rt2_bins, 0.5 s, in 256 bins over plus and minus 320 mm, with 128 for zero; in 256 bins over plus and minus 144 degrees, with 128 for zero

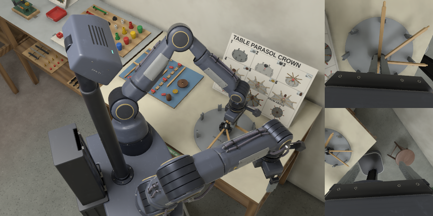R 404 -262 331, 0 0 -100, -15 -99 0, 110. L 493 71 105, -1 0 -100, -86 -51 0, 7. Base. Camera 3 -648 1364, 15 59 -80, 94 -34 -8

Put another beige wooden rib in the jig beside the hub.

0 128 128 128 128 128 128 0 131 120 119 128 128 128 255 128 128 128
